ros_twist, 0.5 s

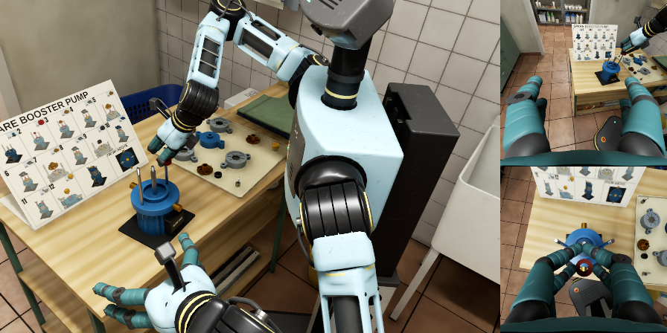R 426 -114 1054, 45 -23 -86, -45 -90 0, 0, tips 19 -8 131, 19 5 131, -19 21 131, -19 -19 131. L 339 335 1182, 59 -68 -43, -73 -68 8, 112, tips 19 66 131, 19 -66 131, -19 -66 131, -19 66 131. Base. Camera 220 686 1670, -1 -78 -62, -100 -4 8

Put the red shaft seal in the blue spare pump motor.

right_twist: {linear: {x: 0.058, y: -0.031, z: -0.038}, angular: {x: 0.00, y: 0.00, z: 0.00}}
right_gripper: {position: 0.000}
right_thumb: {thumb_x: 0.000, thumb_y: 0.000, thumb_z: 0.000}
right_index: {index_x: 0.000, index_y: 0.000, index_z: 0.000}
right_middle: {middle_x: 0.000, middle_y: 0.000, middle_z: 0.000}
right_ring: {ring_x: 0.000, ring_y: 0.000, ring_z: 0.000}
left_twist: {linear: {x: 0.000, y: 0.000, z: 0.000}, angular: {x: 0.00, y: 0.00, z: 0.00}}
left_gripper: {position: 0.112}
left_thumb: {thumb_x: 0.000, thumb_y: 0.000, thumb_z: 0.000}
left_index: {index_x: 0.000, index_y: 0.000, index_z: 0.000}
left_middle: {middle_x: 0.000, middle_y: 0.000, middle_z: 0.000}
left_ring: {ring_x: 0.000, ring_y: 0.000, ring_z: 0.000}
cmd_vel: {linear: {x: 0.000, y: 0.000}, angular: {z: 0.000}}
